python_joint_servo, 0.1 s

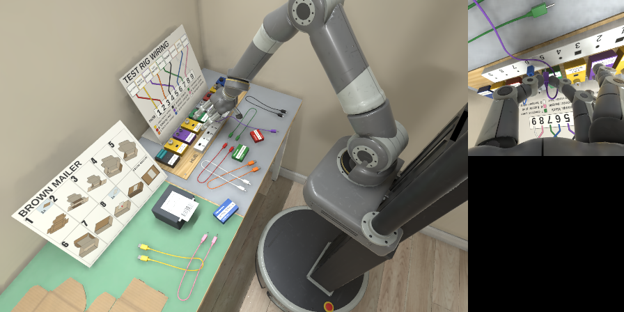R joints 5 40 4 112 -45 3 -39, 681 -15 891, 44 0 -90, 16 98 8, 5, tips 0 -15 175, 30 95 176, 0 14 177, -30 96 176. Torso joints 812. Base. Camera 64 595 1777, 37 -44 -82, -76 -65 0
arm.servo_j([0.092, 0.704, 0.075, 1.951, -0.788, 0.051, -0.685])
arm.gripper.move(0.005)
arm.move_thumb(0.000, -0.015, 0.175)
arm.move_index(0.030, 0.095, 0.176)
arm.move_middle(0.000, 0.014, 0.177)
arm.move_ring(-0.030, 0.096, 0.176)
torso.move(0.812)
base.move(0.000, 0.000, 0.000)

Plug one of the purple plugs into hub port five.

arm.servo_j([0.310, 0.720, 0.281, 1.946, -0.745, 0.078, -1.011])
arm.gripper.move(0.000)
arm.move_thumb(0.000, 0.007, 0.165)
arm.move_index(0.030, 0.096, 0.176)
arm.move_middle(0.000, -0.020, 0.160)
arm.move_ring(-0.030, 0.095, 0.176)
torso.move(0.811)
